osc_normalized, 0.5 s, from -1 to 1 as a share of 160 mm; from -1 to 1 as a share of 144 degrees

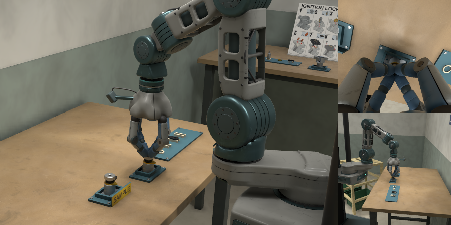R 463 69 65, 0 0 -100, -20 -98 1, 6, tips 0 -12 154, 13 0 154, 0 13 155, -13 0 154. Camera -353 1112 594, 56 -77 -31, -80 -60 6

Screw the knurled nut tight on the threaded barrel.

[-0.004, -0.002, 0.000, 0.001, -0.001, -0.229, 1.00, 0.000, 0.000, 0.000, 0.000, 0.000, 0.000, 0.000, 0.000, 0.000, 0.000, 0.000, 0.000]
